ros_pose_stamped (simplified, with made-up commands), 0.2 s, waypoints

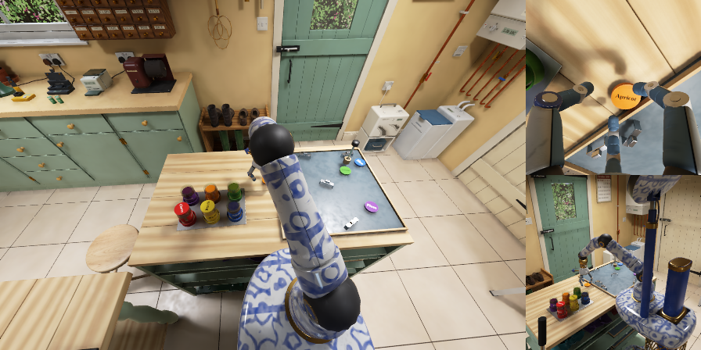R 589 104 50, 1 -1 -100, 28 -96 1, 64, tips 0 -41 147, 34 20 146, -34 20 146. Base. Head -4 50. Camera 17 145 742, 64 -5 -77, -8 -100 0
pose: {position: {x: 0.5891, y: 0.1042, z: 0.0503}, orientation: {x: 0.990, y: 0.139, z: 0.004, w: 0.003}}
gripper: {position: 0.0641}
thumb: {thumb_x: 0.0000, thumb_y: -0.0405, thumb_z: 0.1469}
index: {index_x: 0.0345, index_y: 0.0201, index_z: 0.1460}
middle: {middle_x: -0.0344, middle_y: 0.0199, middle_z: 0.1463}
base: {forward: 0.0000, left: 0.0000, turn_left: 0.000}
head: {pan: -0.077, tilt: 0.871}

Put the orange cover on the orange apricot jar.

pose: {position: {x: 0.5932, y: 0.0907, z: 0.0521}, orientation: {x: 0.998, y: 0.070, z: 0.003, w: 0.003}}
gripper: {position: 0.0657}
thumb: {thumb_x: 0.0000, thumb_y: -0.0407, thumb_z: 0.1471}
index: {index_x: 0.0355, index_y: 0.0206, index_z: 0.1460}
middle: {middle_x: -0.0356, middle_y: 0.0204, middle_z: 0.1464}
